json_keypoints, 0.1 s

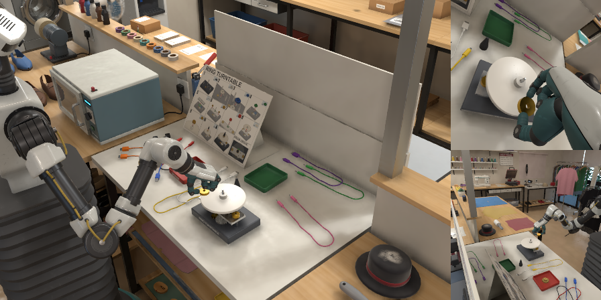R 437 -340 1007, -1 -1 -100, 99 -14 -1, 16, tips 17 25 107, 17 67 107, 6 45 63, -10 42 57, -22 42 52. Camera -84 -1423 1955, 41 73 -55, 86 -51 -5
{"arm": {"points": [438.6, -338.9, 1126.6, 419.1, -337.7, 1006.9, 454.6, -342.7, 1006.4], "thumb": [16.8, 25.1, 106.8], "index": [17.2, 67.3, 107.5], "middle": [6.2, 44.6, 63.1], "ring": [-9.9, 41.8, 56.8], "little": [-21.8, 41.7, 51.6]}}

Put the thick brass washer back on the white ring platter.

{"arm": {"points": [486.8, -337.5, 1124.4, 476.1, -339.2, 1004.5, 496.5, -337.2, 1004.4], "thumb": [17.9, 33.0, 103.3], "index": [19.2, 57.3, 103.4], "middle": [6.2, 44.6, 63.4], "ring": [-9.9, 42.7, 55.9], "little": [-21.7, 41.7, 51.2]}}
